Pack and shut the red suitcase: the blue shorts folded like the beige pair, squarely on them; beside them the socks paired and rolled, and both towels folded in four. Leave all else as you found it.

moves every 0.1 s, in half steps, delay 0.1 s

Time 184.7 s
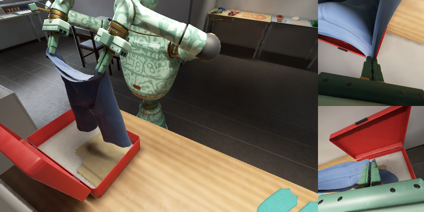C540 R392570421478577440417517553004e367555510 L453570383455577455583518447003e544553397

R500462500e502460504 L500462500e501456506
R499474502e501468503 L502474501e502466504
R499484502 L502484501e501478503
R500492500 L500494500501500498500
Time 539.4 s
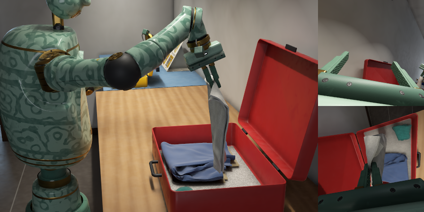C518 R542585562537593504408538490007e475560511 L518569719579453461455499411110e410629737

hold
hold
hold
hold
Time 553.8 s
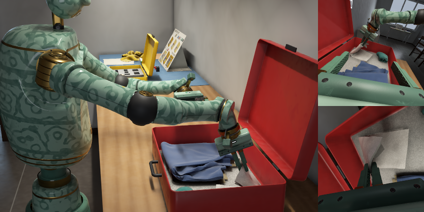C518 R567656563537593498407537504007e486590527 L533629634523517404403500477110e453623714

R472512499499502492500
R473514501501502491500
R475514502502502493500
R475516502500500494500
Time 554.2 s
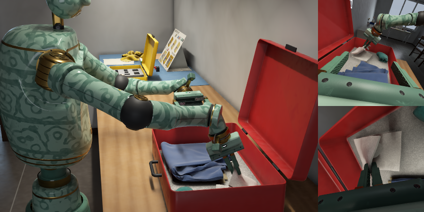C518 R561659563542591497409542505007e482592522 L533629634523517404403500477110e453623714

R475516502499500492500
R475516500499500492500
R475516502500500494500
R475516502500500494500
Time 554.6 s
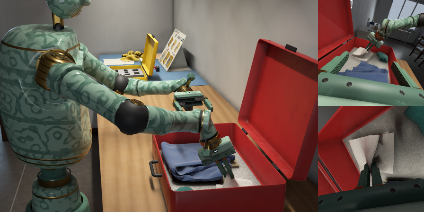C518 R556663564546589497411546505007e479593518 L533629634523517404403500477110e453623714

R477516502499500492500
R485508501
R494502500
hold
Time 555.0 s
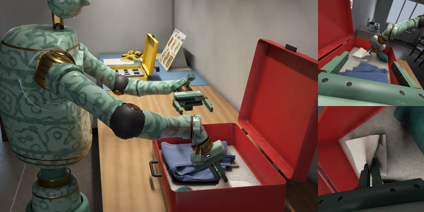C518 R551666564550587497414550505007e476595516 L533629634523518404403500477110e453623714

hold
hold
hold
R499498498
hold
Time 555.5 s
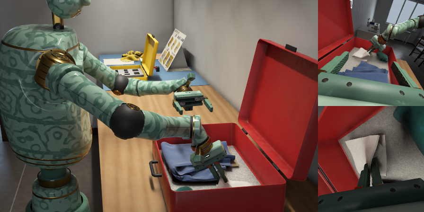C518 R551666564550587497413550505007e476595516 L533629634523518404403500477110e453623714

hold
hold
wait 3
R516484499500500500500
R531470498501500502500
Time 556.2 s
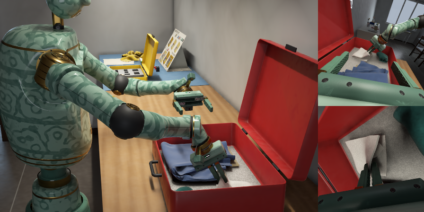C518 R551666564550587497413550505007e476595515 L533629634523518404403500477110e453623714

R535466498499500504500
R535466498499500504500
R535464498501500504500
R537464496501500504500
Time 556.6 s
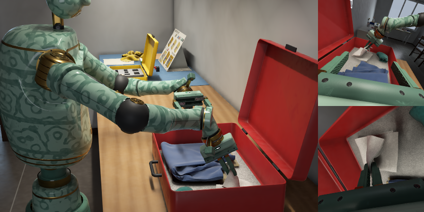C518 R559658563547588497412547505007e480592519 L533629634523518404403500477110e453623714

R535474496
R535482496499498503500
R535486498
R537486498501498502500
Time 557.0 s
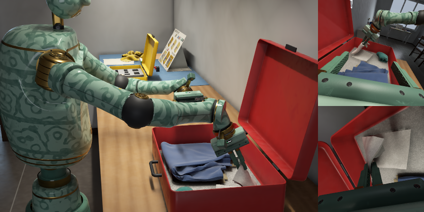C518 R567653562544590498410544504007e483590523 L533629634523518404403500477110e453623714

R535486496501496502500e522492528
R535488496501496502500e521490529
R533494497
R531502498500498500500
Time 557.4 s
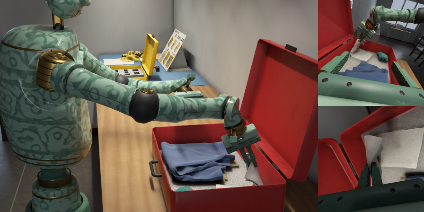C518 R575651562542591499410542502007e487589529 L533629634523518404403500477110e453623714

R531506498
R529508498499498498500
R521512499499498498500
R513514500
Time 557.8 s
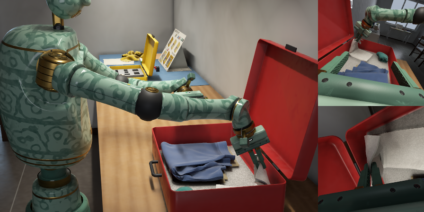C518 R582653561543591500410543501007e491590537 L533629634523518404403500477110e453623714

R510516499
R508514499
R504508499
hold
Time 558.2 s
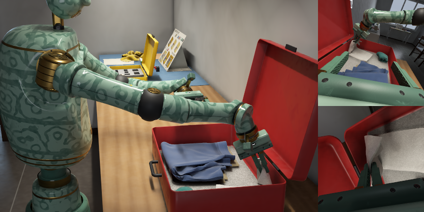C518 R584656561543590500410543501007e492592542 L533629634523518404403500477110e453623714

hold
hold
R500500500
hold
hold
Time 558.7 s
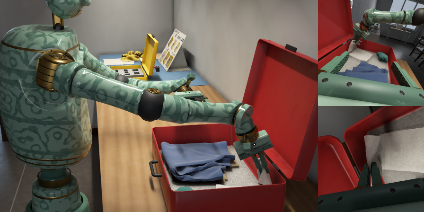C518 R584657561543590499410543501007e492592542 L533629634523518404403500477110e453623714

hold
hold
R489498499
R479498501
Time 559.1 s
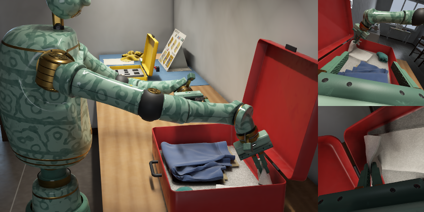C518 R584657561543590499410543501007e492592542 L533629634523518404403500477110e453623714

R473500501
R472500503499502498500
R473500503
R473500501
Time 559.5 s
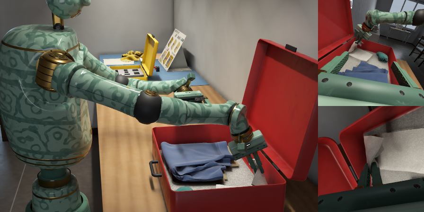C518 R579657562544590499410544501007e489592535 L533629634523517404403500477110e453623714

R470504500499502498500
R468508498501504497500
R467508497501504497500
R469508496501502496500
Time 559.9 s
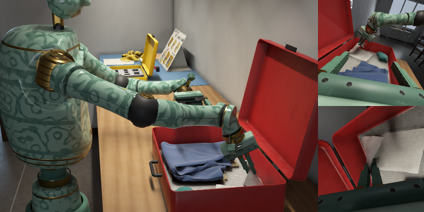C518 R573658562545589498411545503007e486592528 L533629634523517404403500477110e453623714

R469508496499502496500
R469508496499502498500
R469510496501502497500e486496477
R471512495
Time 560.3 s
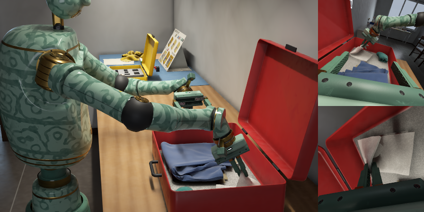C518 R566659561547588497412547505007e483593523 L533629634523517404403500477110e453623714

R475510494499500496500
R475510494499500496500
R473510496501500496500
R473512496
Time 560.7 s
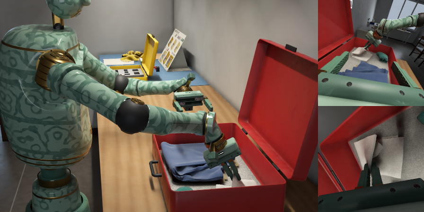C518 R561662560549587497413549505007e479593518 L533629634523517404403500477110e453623714

R475510496
R480510496
R480510498
R482510498
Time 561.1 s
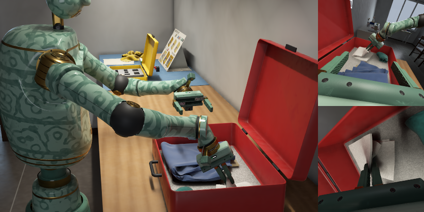C518 R555665559550587497413550505007e477594515 L533629634523517404403500477110e453623714

R489506498
hold
hold
hold
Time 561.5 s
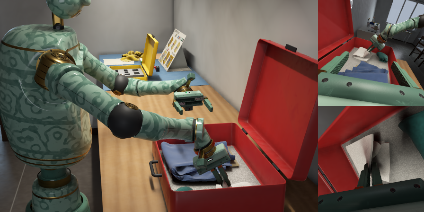C518 R553666558550587497413550505007e475594514 L533629634523518404403500477110e453623714

hold
hold
hold
hold
R500506506499500498500
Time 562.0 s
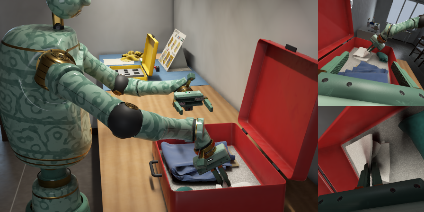C518 R553666558549587497413550505007e475594514 L533629634523518404403500477110e453623714

R500514513501500496500
R499518515
R499516515501500496500
R500514513
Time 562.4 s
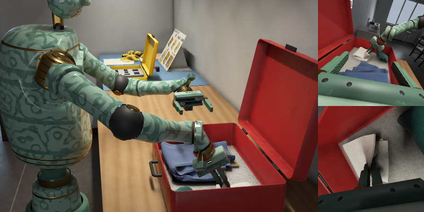C518 R553669561551586497414551505007e476596515 L533629634523518404403500477110e453623714

R499514511499500496500
R500512513
R501510510499500498505
R500506506
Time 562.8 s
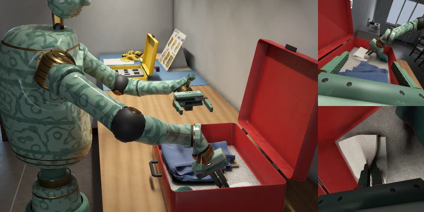C518 R553672564552585497415552505011e477598518 L533629634523518404403500477110e453623714

R499500503499500498497
hold
hold
R500500500
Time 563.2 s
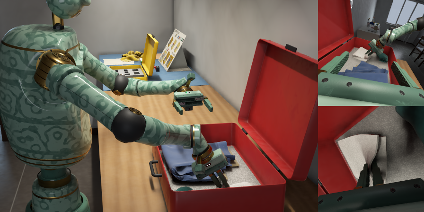C518 R553673564553585496415553505009e477599518 L533629634523518404403500477110e453623714

R500500500500500500507
hold
hold
hold
R500496500502500499508
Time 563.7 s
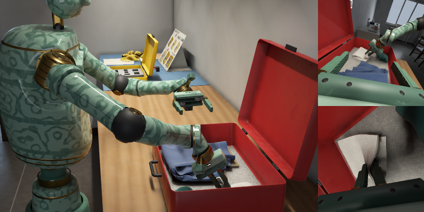C518 R554673564553585496415553505016e477599518 L533629634523518404403500477110e453623714

hold
hold
hold
hold
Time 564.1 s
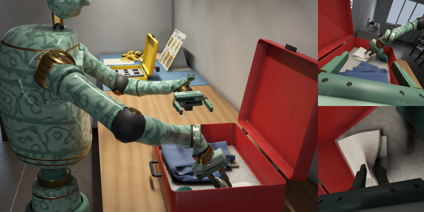C518 R554673564553585497416553505024e477599518 L533629634523518404403500477110e453623714

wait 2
R490498501
R484496501
R481496500
R479496501
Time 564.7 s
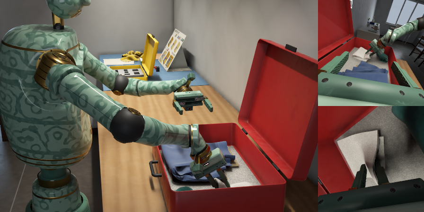C518 R552672564553585497416553505024e476599517 L533629634523517404403500477110e453623714

R480498503
R482498502
R482496502
R481494500
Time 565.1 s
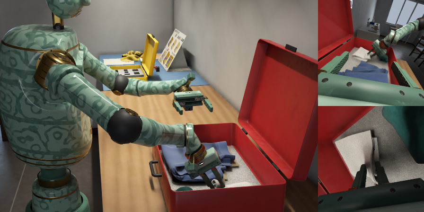C518 R547672564553585497416553505024e475598515 L533629634523517404403500477110e453623714

R482484502499500504500
R484474501499500509500
R487470500501500510500
R490468501501500510510
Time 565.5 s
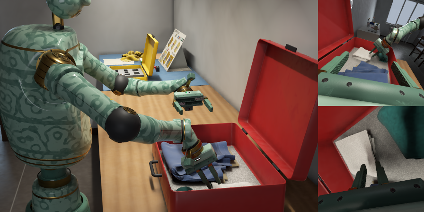C518 R544668565550587497413550505024e474597513 L533629634523517404403500477110e453623714

R504456501501498515500
R519444500500494519516
R529438498501492521500
R529438498501492521510e527462518
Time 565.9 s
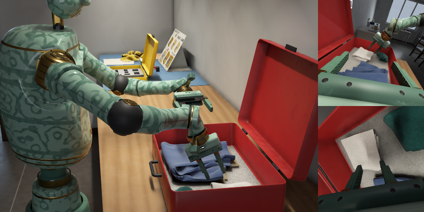C518 R546658565540592499408540503045e475592513 L533629634523517404403500477110e453623714

R528438497501492521500
R528440497500492519500
R516462499499496511500
R504486501
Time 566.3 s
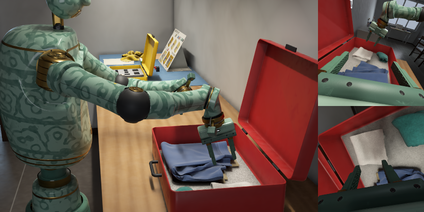C518 R552645564527596501404527497055e481584517 L533629634523518404403500477110e453623714

hold
R500500500500500500500
hold
hold
R473492478508504504510
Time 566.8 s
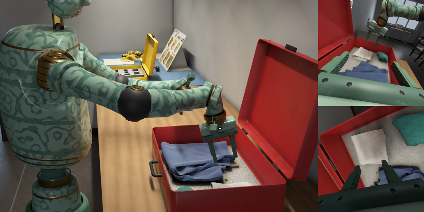C518 R552645564526597501403526497055e482584518 L533629634523518404403500477110e453623714

R447486457518508509519
R437484448524508509500
R438484449524508509509
R439482451523510511500
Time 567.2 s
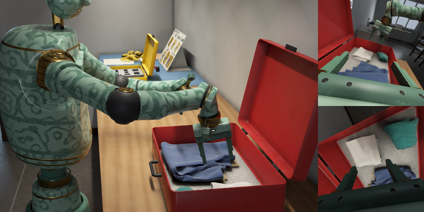C518 R544643557522597510403522504074e474582508 L533629634523517404403500477110e453623714

R439482451523510511509
R439482451525508510500
R438482449525508510509
R438482449525508510500
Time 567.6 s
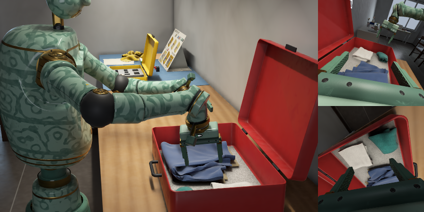C518 R531639546517595525402514513092e459580497 L533629634523517404403500477110e453623714

R439482451525508510509
R439480451523508511500
R439482451522510509500
R437500448518510504500
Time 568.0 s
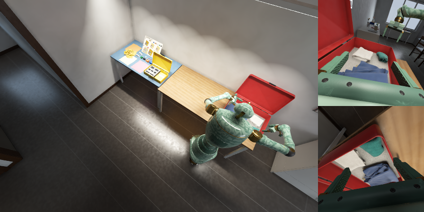C559 R838884405482591538414504450110e813824321 L782877487581517445444500417110e669871493

R491516415511510509500
R491522415510510507500
R492524418511510505500e454480450
R492524418511510505500e454488454
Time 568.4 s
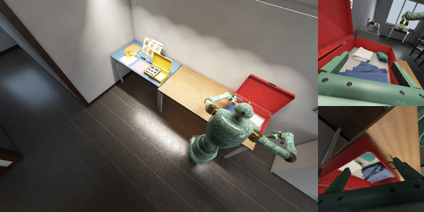C559 R836886387478586546410501456110e804818308 L782877487581517445444500417110e669871493

R492524416511510505500
R492522416511510505500
R492524418509510504500
R492524418509510504500
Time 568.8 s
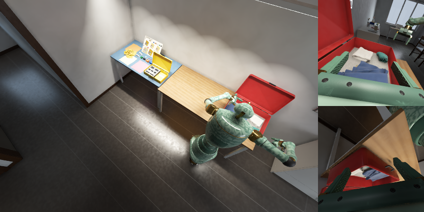C559 R835891369479581555407501463110e794816299 L782877487581518445444500417110e669871493

R492524416509510504500
R494522417509510504500e466518477
R495526421509508504500e463540475
R489542439506506502500e471554481
